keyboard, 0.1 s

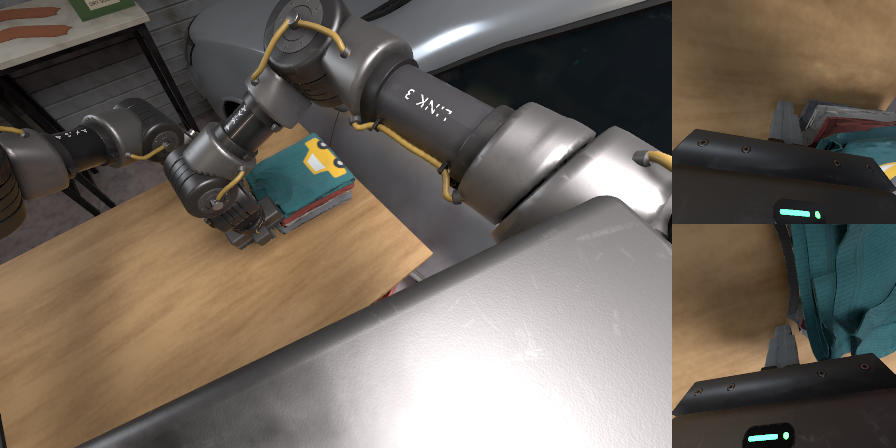R -153 615 328, 11 96 24, 81 -23 54, 0. L -241 616 447, 26 94 22, 78 -34 52, 0. Base. Head -25 60. Camera 633, 0 87 50, 100 0 0

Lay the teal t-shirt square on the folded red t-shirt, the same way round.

R> d2 w1 L> d1
